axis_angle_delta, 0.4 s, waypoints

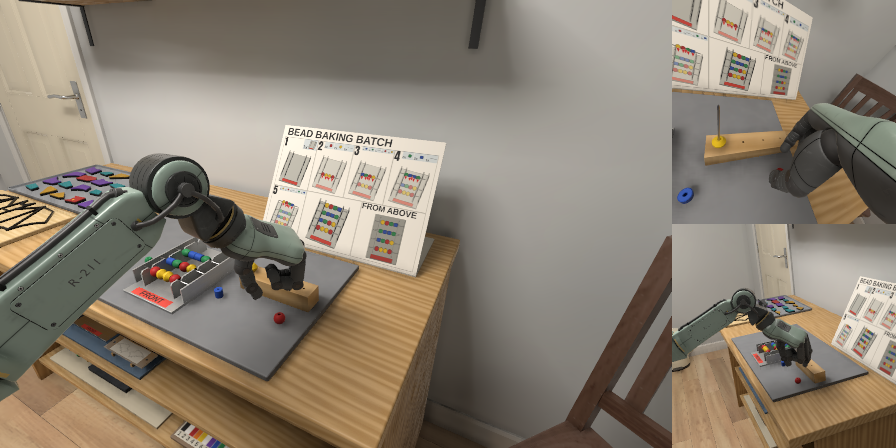R 528 -180 840, 13 12 -98, 67 -75 0, 20, tips 19 28 149, 20 83 150, 8 52 89, -14 48 80. Base. Camera 90 -430 1208, 85 27 -45, 30 -95 1

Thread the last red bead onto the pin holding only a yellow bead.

position: -1.4 -1.6 -2.6; rotation: -0.02 0.03 -1.00 11.0; gripper: 2.0; thumb: 0.0 0.0 0.0; index: 0.0 0.0 0.0; middle: 0.0 0.0 -0.1; ring: 0.0 0.0 -0.1
base: 0.0 0.0 0.0
